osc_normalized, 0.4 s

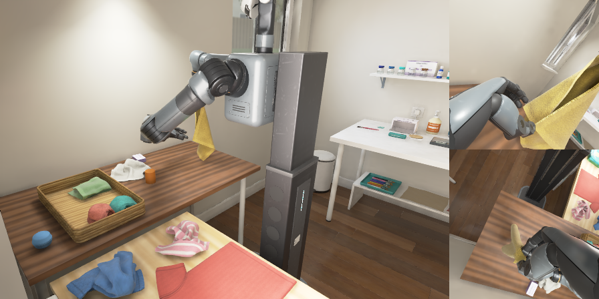R 506 -87 1092, 67 -22 -71, -68 21 -71, 0, tips 17 41 121, 24 56 124, 6 56 123, -13 53 121. L 550 -30 905, -50 -80 -34, -85 53 -1, 41, tips 17 -18 124, 26 -76 125, 6 -75 125, -15 -75 121. Base. Camera -560 910 1378, 61 -70 -36, -75 -66 2

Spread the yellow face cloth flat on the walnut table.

[0.004, 0.000, 0.004, 0.000, 0.000, 0.000, 1.00, 0.000, 0.000, 0.000, 0.000, 0.000, 0.000, 0.000, 0.000, 0.000, 0.000, 0.000, 0.000, -0.132, -0.056, 0.000, 0.013, -0.006, 0.000, 0.15, 0.000, 0.000, 0.000, 0.000, 0.000, 0.000, 0.000, 0.000, 0.000, 0.000, 0.000, 0.000, 0.000, 0.000, 0.000]
